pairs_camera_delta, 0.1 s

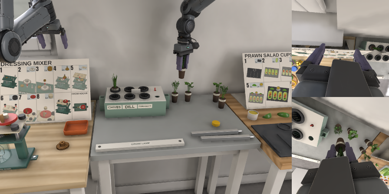R 186 -154 1215, -1 89 45, 77 -28 58, 32. L -431 -246 1121, -1 69 72, 100 1 0, 94. Base. Camera 617, 1 -89 -45

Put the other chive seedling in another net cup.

R: position x=-51 y=+10 z=-15 rotation rx=-0.2 ry=-0.1 rz=+0.1 grip=-2 | L: position x=+0 y=+1 z=+0 | base forward=+0 left=+0 turn_left=+0.0
